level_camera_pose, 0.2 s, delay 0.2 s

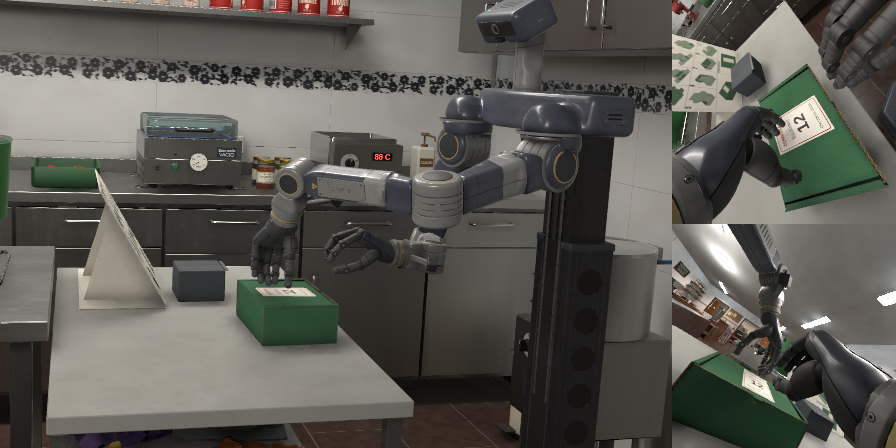R 18 403 1995, -81 51 -30, -47 -86 -17, 15, tips 15 32 124, 21 62 126, 4 62 125, -13 62 121, -27 65 110. L -92 430 1920, 3 99 -16, 41 -16 -90, 71, tips 15 -6 125, 22 -97 124, 4 -88 125, -13 -89 121, -27 -90 109. Base. Camera 544, 1 16 99, 100 -5 0
R505601749419551470453414483015t500500500i500500500m500500500r500500500l500500500 L477607730503599484541484410071t500500500i500500500m500500500r500500500l500500500 B500500500

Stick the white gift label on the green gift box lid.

R505601749419550470453414483015i500500499 L485613732507598484542483411067i499508501
